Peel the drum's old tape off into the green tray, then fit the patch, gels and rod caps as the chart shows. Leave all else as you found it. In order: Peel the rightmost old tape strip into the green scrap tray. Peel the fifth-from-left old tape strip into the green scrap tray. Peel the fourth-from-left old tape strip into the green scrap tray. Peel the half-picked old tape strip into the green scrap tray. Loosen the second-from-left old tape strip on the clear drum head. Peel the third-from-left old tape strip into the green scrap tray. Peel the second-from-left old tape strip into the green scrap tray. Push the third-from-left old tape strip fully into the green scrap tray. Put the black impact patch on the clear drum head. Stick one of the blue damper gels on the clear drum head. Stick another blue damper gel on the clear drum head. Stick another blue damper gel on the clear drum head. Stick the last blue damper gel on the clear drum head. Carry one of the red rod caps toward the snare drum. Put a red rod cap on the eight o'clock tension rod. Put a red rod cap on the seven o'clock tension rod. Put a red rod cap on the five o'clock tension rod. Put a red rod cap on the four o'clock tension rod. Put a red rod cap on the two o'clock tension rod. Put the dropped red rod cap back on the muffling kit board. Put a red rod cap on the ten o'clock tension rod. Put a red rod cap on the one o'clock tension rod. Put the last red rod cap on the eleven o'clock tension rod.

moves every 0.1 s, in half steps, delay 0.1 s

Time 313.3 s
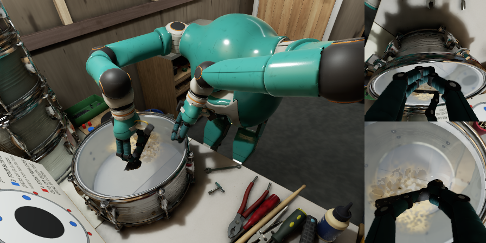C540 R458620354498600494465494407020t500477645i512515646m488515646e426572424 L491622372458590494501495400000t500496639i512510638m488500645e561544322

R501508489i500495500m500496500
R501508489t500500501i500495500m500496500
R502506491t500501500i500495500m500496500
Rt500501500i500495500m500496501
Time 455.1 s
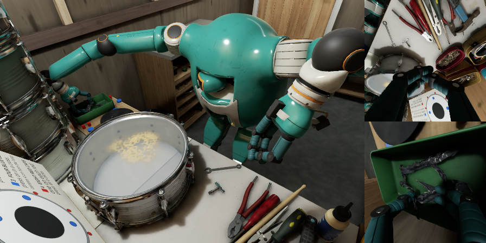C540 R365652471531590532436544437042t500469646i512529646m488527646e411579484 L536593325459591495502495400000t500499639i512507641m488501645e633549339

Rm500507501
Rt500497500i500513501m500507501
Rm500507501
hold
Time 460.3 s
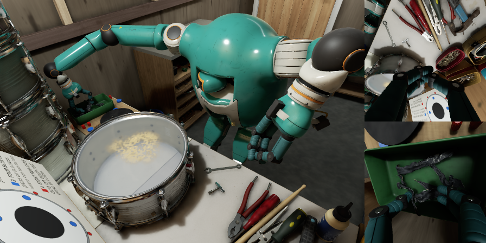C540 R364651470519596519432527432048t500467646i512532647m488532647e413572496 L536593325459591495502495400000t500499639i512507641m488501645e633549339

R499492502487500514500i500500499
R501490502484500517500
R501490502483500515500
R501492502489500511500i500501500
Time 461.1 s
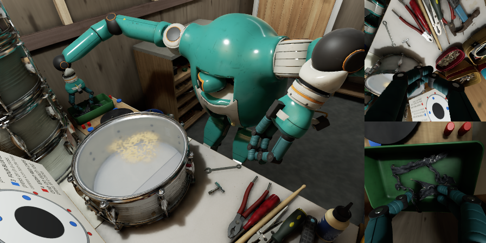C540 R364648470505600505430507429048t500467646i512532646m488532647e419563508 L536593325459591495502495400000t500499639i512507641m488501645e633549339

hold
hold
hold
R504498499495488505500t500508500i500493501m500492500
R508496498490474509500t500513500i500488501m500488500
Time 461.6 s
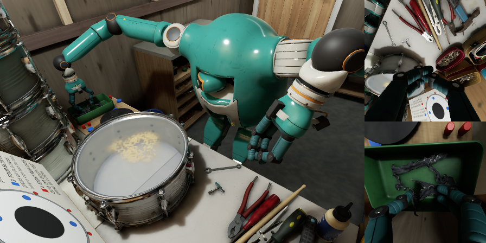C540 R364648470505600505430507429048t500467646i512532646m488532647e419563508 L536593325459591495502495400000t500499639i512507641m488501645e633549339

R511494501488464509500i500488500m500488500
R513496503488458508500t500508497i500494498m500493498
R513496503488452508500t500502500i500496500m500497500
R513498503487450506500i500498500m500499500
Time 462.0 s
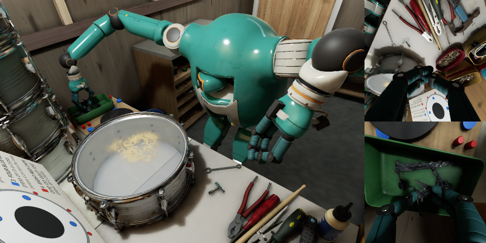C540 R366648470498600497450497414024t500479645i512521647m488520647e422558513 L536593325459591495502495400000t500499639i512507641m488501645e633549339

R513498503490448503500
R512500505496444501500
R510500506500444500500
R508500506502444499500
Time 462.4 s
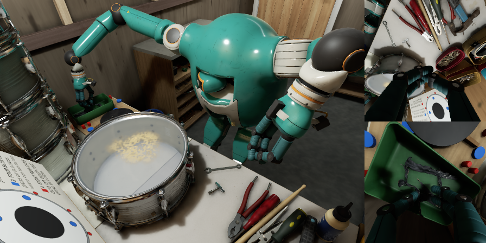C540 R369647470499599489493489401023t500479646i512519647m488519647e425554515 L536593325459591495502495400000t500499639i512507641m488501645e633549339

R508500506502446499500
R507502504500448500500
R507502502500452500500
R507500502500456500500
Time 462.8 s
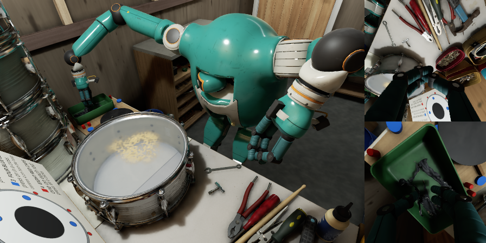C540 R371647472503599490528490405023t500479646i512519647m488519647e425555515 L536593325459591495502495400000t500499639i512507641m488501645e633549339

R504500501500462500500
R502500501500470500500
R502500501500482500500
hold
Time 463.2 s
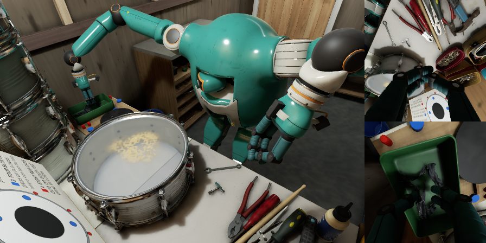C540 R372647472506599491554490417023t500479646i512519647m488519647e424555515 L536593325459591495502495400000t500499639i512507641m488501645e633549339

hold
hold
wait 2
R500500500502514501500
R500502500507530504500
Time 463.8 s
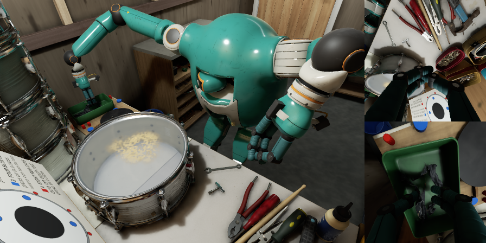C540 R372647472506599492555490417023t500479646i512519647m488519647e424555515 L536593325459591495502495400000t500499639i512507641m488501645e633549339

R500502500509540504500
R501502502509546504500
R501504504509550502500
R499504504507554502500
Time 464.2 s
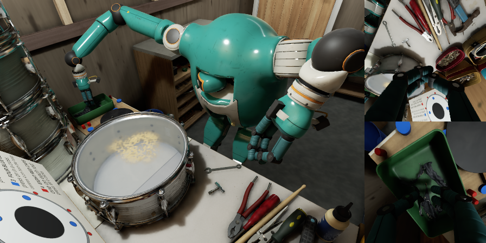C540 R372648473501600498522498402023t500479646i512519647m488519647e424555515 L536593325459591495502495400000t500499639i512507641m488501645e633549339

R499502504504552501500t500501499
R499500504502548499500
R498500507500544500500
R499502504500534500500
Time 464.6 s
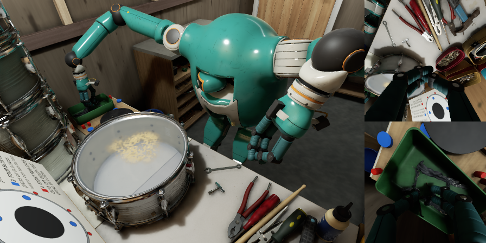C540 R372648474500600500489500401022t500480645i512519647m488519647e424555515 L536593325459591495502495400000t500499639i512507641m488501645e633549339

R499508502500520500500
R498514499
R495516497
R495514495
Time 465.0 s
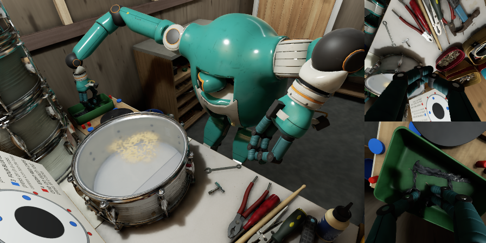C540 R372650474500600500476500403022t500480645i512519647m488519647e424556515 L536593325459591495502495400000t500499639i512507641m488501645e633549339

R494512493
R492510492
hold
hold
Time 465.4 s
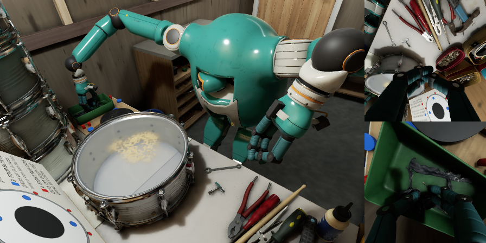C540 R370653472500600500477500403022t500480645i512519647m488519647e422558513 L536593325459591495502495400000t500499639i512507641m488501645e633549339

R500500500
hold
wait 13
R498498501500516500500t500496500i500504500m500503500
R496494501500532500500t500490500i500510500m500509500
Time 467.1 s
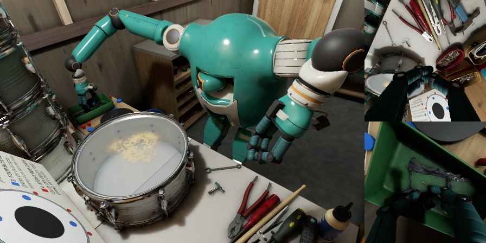C540 R370653472500600500475500403022t500480645i512519647m488519647e422559513 L536593325459591495502495400000t500499639i512507641m488501645e633549339

R494494500500540500500i500509500
R489496499500542500500
R489498499500542500500
R491498498500538500500
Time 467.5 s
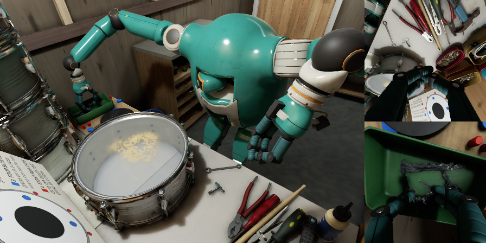C540 R368652472500600500447500415040t500471645i512528647m488528647e422559513 L536593325459591495502495400000t500499639i512507641m488501645e633549339

R492498500500530500500
R492500500502524499500
R494504500510516491500e482516474
R493510498519508480500
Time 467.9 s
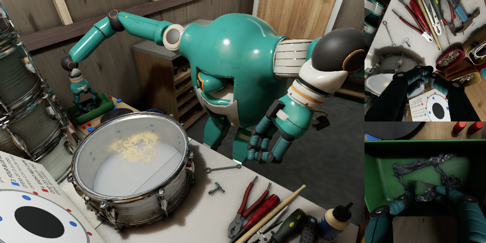C540 R366652473501600502430502429041t500470645i512528647m488528647e421560512 L536593325459591495502495400000t500499639i512507641m488501645e633549339

R495510495522504475500
R500514500524502475500
R500508500520500482500
R502506499515498488500
